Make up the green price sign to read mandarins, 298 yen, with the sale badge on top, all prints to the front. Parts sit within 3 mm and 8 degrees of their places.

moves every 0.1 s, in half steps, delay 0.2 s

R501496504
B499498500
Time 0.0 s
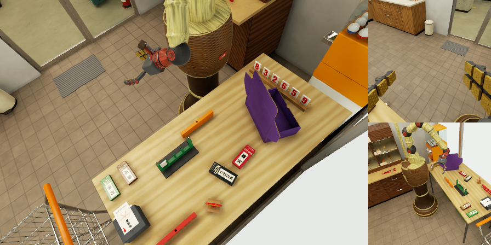C562 R421660398418550529531496595132e487547446

B498492500
B496484500
B495476500
B493469500
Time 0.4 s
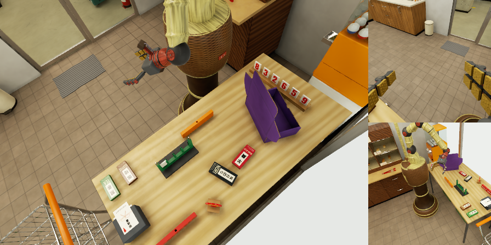C562 R420659398418549529531496595132e486547446

R494500499 B491463500
B489458500
B489453500
B488450500
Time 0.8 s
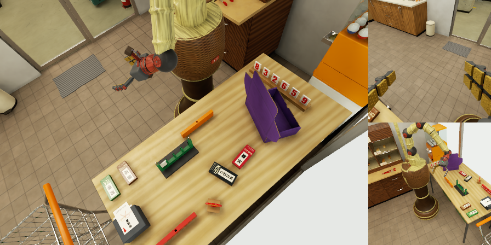C562 R407660391418550529531496595132e475547440

B488449500
B488449500
B488450500
B489453500
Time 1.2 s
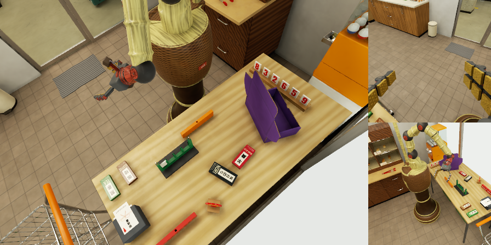C562 R388660381418550529531496595132e457547430

B490458500
B491463500
B492469500
B494476500
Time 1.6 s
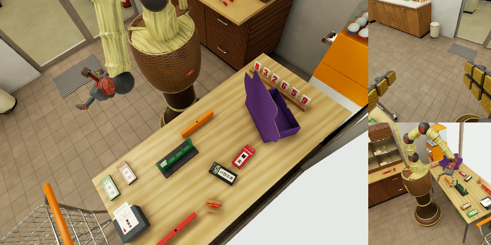C562 R372660372418550529531496595132e440547421

B496484500
B498492500
hold
hold
